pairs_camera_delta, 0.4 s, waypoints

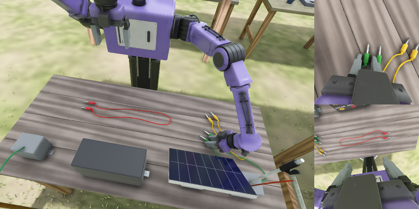R -158 -223 590, -6 60 80, -99 -15 4, 94. L 265 184 825, -47 20 86, 64 -59 49, 30. Base. Camera 772, 6 -59 -80

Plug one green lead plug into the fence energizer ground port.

R: position x=+0 y=+0 z=+0 | L: position x=+0 y=+0 z=+0 grip=-30 | base forward=+0 left=+0 turn_left=+0.0
